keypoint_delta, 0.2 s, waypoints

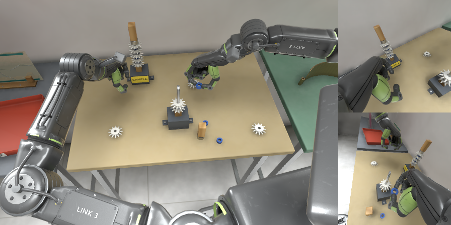R 81 570 495, -16 94 -29, -87 0 50, 7, tips 18 31 106, 18 61 108, 7 44 68, -10 41 60, -21 41 54. L -149 582 526, 34 94 0, -1 0 -100, 18, tips 17 -24 107, 17 -70 108, 6 -43 74, -10 -40 66, -21 -39 59. Base. Camera 767, -2 82 57, 100 2 0

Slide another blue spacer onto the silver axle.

R464479511495501502503501498t500501499i500497499m500500499r500500499l501500499 L500500500500500496500500505t500500500i500500500m500500500r500500500l501500500 B500500500
